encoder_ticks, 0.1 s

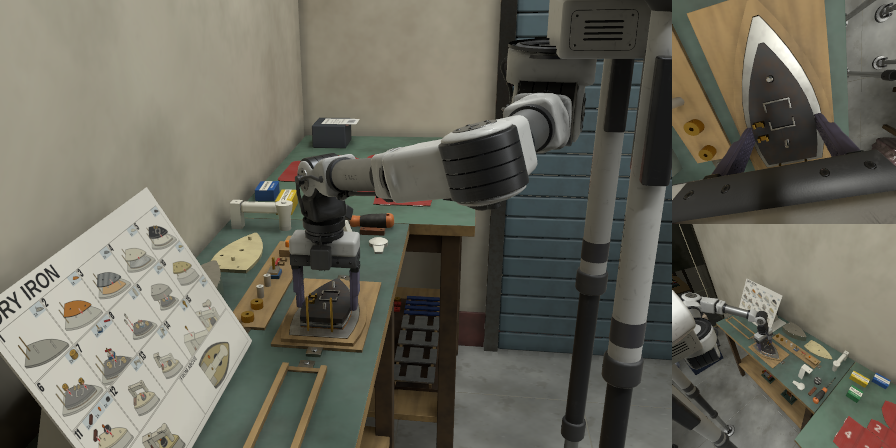R joints -79 93 107 129 98 75 39, 591 100 839, 0 0 -100, -100 0 0, 82. Torso joints 668. Base. Camera 361 1179 1399, 18 -92 -36, -98 -18 -3
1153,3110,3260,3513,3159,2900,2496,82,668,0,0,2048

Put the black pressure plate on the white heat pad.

1153,3109,3261,3512,3161,2899,2497,73,669,0,0,2048
